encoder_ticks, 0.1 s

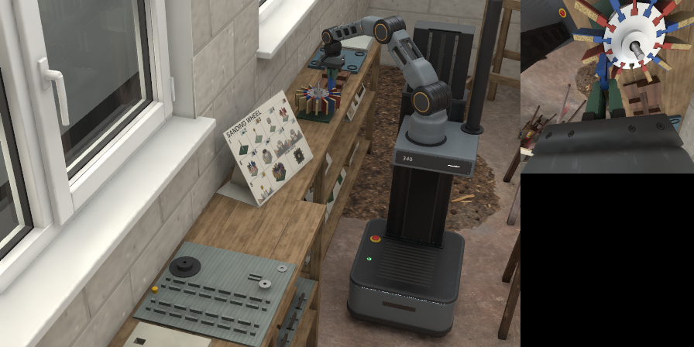R joints 125 45 72 -3 65 68, -266 -451 184, -2 5 -100, -21 -98 -5, 9. Torso joints 489. Base. Camera 2515 132 1437, -81 -27 -53, -31 95 0
3470,2556,2866,2016,2790,2824,9,489,0,0,2048

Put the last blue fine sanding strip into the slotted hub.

3494,2663,2692,2031,2849,2805,0,489,0,0,2048
